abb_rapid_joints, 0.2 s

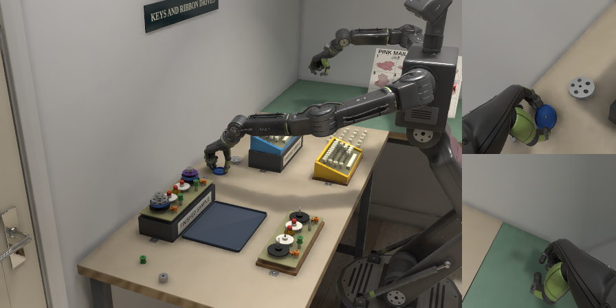R joints 106 76 -107 97 67 -60 48, 522 -459 999, 0 0 -100, 94 -33 0, 9, tips 17 30 106, 18 65 108, 6 43 74, -10 40 66, -22 39 59. L joints 72 36 -81 41 93 -41 -17, 681 341 840, 0 -2 -100, -96 26 -1, 44, tips 15 -17 124, 24 -76 125, 6 -75 125, -10 -40 66, -21 -39 60. Torso joints 425. Base. Camera -46 1935 1687, 36 -84 -41, -92 -39 0
T_ROB_R: MoveAbsJ [105.9,75.8,-107.0,97.1,67.0,-60.5,47.6], vmax, fine, tool0;
T_ROB_R: g_MoveTo 9.1;
T_ROB_R: Set_thumb [17.0,29.8,106.4];
T_ROB_R: Set_index [17.6,64.6,107.6];
T_ROB_R: Set_middle [5.8,43.4,74.3];
T_ROB_R: Set_ring [-10.1,39.9,66.2];
T_ROB_R: Set_little [-21.6,39.0,59.2];
T_ROB_L: MoveAbsJ [71.7,36.0,-81.0,40.6,93.1,-41.2,-16.7], vmax, fine, tool0;
T_ROB_L: g_MoveTo 43.6;
T_ROB_L: Set_thumb [15.1,-16.7,124.3];
T_ROB_L: Set_index [23.8,-75.6,125.5];
T_ROB_L: Set_middle [6.3,-75.0,125.2];
T_ROB_L: Set_ring [-9.7,-40.5,66.3];
T_ROB_L: Set_little [-21.5,-38.9,60.1];
Set_torso [424.8];
Set_base [0.0,0.0,0.0];

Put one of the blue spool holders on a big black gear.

T_ROB_R: g_MoveTo 9.2;
T_ROB_R: Set_index [17.7,65.0,107.7];
T_ROB_R: Set_middle [5.7,43.5,74.5];
T_ROB_R: Set_ring [-10.2,40.6,65.4];
T_ROB_R: Set_little [-20.8,39.5,58.8];
T_ROB_L: MoveAbsJ [71.6,35.9,-81.0,40.5,93.2,-41.2,-16.8], vmax, fine, tool0;
T_ROB_L: g_MoveTo 44.3;
T_ROB_L: Set_thumb [15.1,-14.9,124.3];
T_ROB_L: Set_index [23.8,-77.9,125.5];
T_ROB_L: Set_middle [6.3,-70.0,125.2];
T_ROB_L: Set_ring [-9.7,-40.4,66.3];
T_ROB_L: Set_little [-21.3,-39.0,60.2];
Set_base [0.1,0.0,0.0];
